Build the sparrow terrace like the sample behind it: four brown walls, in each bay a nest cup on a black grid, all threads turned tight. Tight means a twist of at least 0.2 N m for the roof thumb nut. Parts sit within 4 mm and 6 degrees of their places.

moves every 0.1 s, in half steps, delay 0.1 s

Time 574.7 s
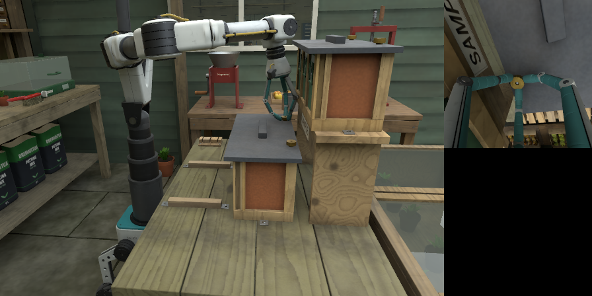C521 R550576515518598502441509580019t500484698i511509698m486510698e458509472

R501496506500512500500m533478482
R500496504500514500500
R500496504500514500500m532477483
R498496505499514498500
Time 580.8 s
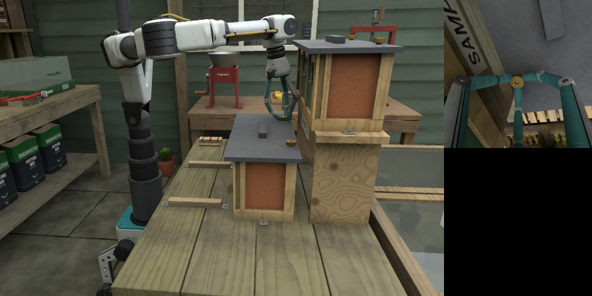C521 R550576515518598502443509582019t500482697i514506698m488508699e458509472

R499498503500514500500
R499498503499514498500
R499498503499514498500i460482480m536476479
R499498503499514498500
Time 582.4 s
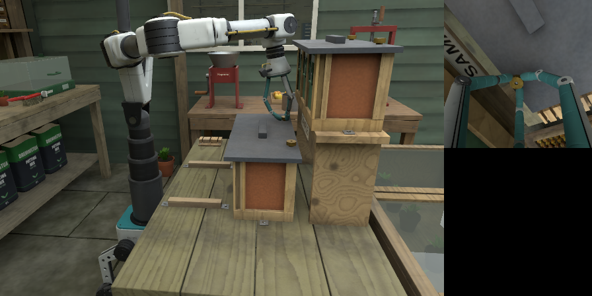C521 R550576515518598497470509595019t500483697i513503698m489511698e460508473

R502498504499516498500i457491480m532467479
R502496504500514500500
R502496504500514500500i456493480m531466479
R502496504500512500500
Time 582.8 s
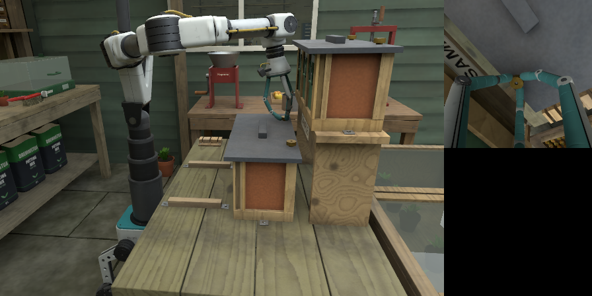C521 R550576515518598495477509597018t500483697i513503698m489511698e460506474

Ri456495480m530465478
R500498500499506498500t500528489i469482483m530465478
Rt500526490i489478490m534476480
Rt500526491i499483498m531499488
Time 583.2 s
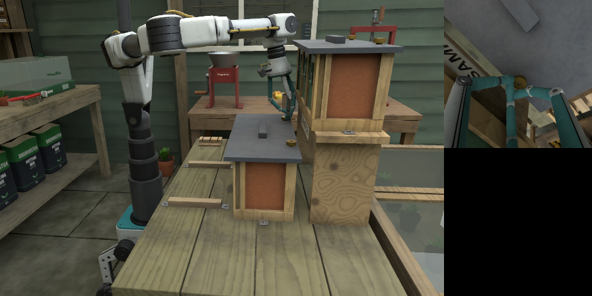C521 R551576514518598493482510598021t500488695i478502684m495484691e461506474

Rt500523492i500487499m530502490
Rt500520494i501489499m527503493
Rt500497504i529512512m490515507
hold
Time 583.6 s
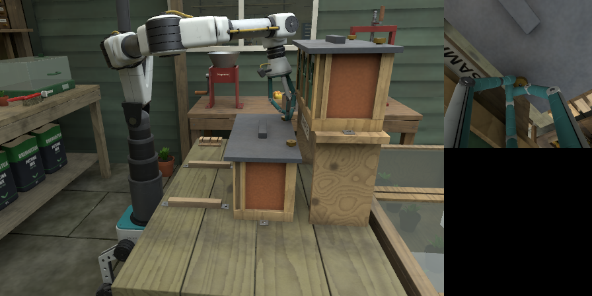C521 R551576513518598493483510598017t500490697i482500689m493485693e461506474

Ri525509509
Ri524507509
Ri526507509m502507501
Rt500505499i529509510m504508501
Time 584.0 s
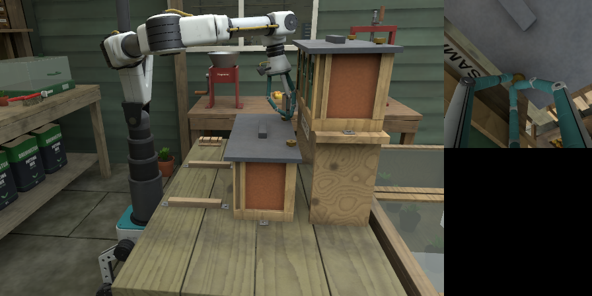C521 R551575515519598494483510598013t500483701i495501693m484499699e461506475

R498498501500500500500t500506498i531510510m505508500
Rt500507498i533511511m506509500
Rt500507497i534512510m505506499
Rt500505498i532512509m501499500
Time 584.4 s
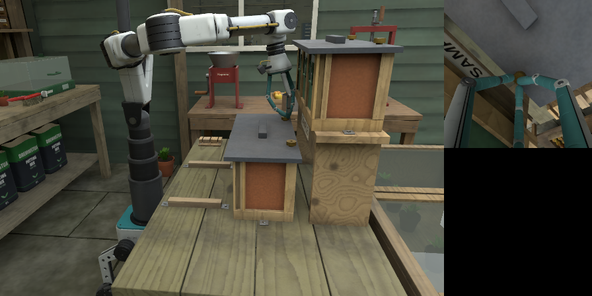C521 R552573515519598494483510598009t500487699i505502696m490511700e461505474

Rt500501500i531513508m498496500
Rt500494501i534515507m495498500
Rt500488501i540520506m491503500
Rt500485501i546523505m489505500
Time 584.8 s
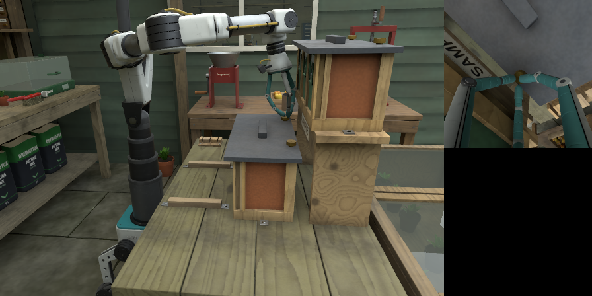C521 R552573515520598494483510598015t500485699i511504697m487509699e461505474

Ri545524504
Ri543523503m495502500
Ri503504500
Ri496501501
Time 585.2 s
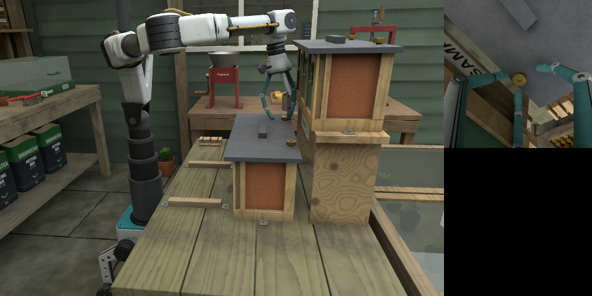C521 R551574515518598494483509598054t500473700i543521701m478513699e461505474

Ri491499501m498500500
Ri488498501m499500500
Ri486497500
Ri487496500m501500500
